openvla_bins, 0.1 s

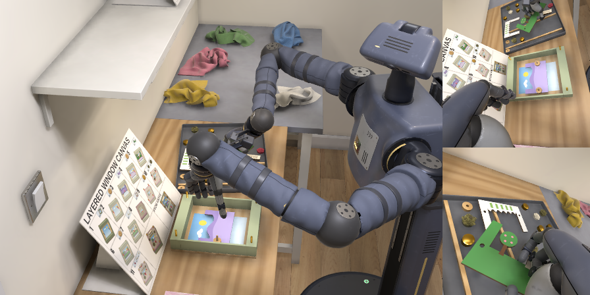R 47 33 1785, 1 81 59, -66 -44 61, 21, tips 17 21 107, 17 71 108, 7 44 63, -10 43 57, -22 42 51. L -14 133 1275, 21 88 42, 30 35 -89, 96, tips 15 12 123, 21 -106 124, 4 -106 125, -13 -107 122, -28 -104 102. Base. Camera 1165, -2 -81 -59

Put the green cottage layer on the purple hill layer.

126 137 116 126 121 122 17 128 128 128 128 128 128 128 128 128 128 128 128 128 128 128 128 128 128 128 128 128 255 128 128 128 128 128 128 128 128 128 128 128 128 128 128 128 128 128 128
